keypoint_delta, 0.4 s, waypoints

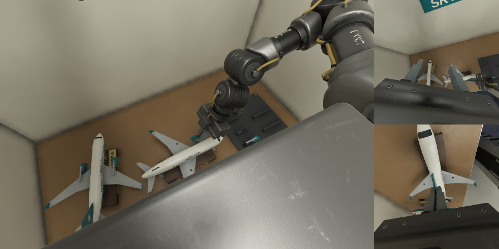R 48 574 270, -36 92 -19, 46 0 -89, 3. L -205 127 318, -26 87 43, 96 26 6, 62. Base. Head -26 61. Camera 765, 0 87 49, 100 0 0

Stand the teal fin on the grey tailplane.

R368509428503500496498500504 L500500500 B500500500
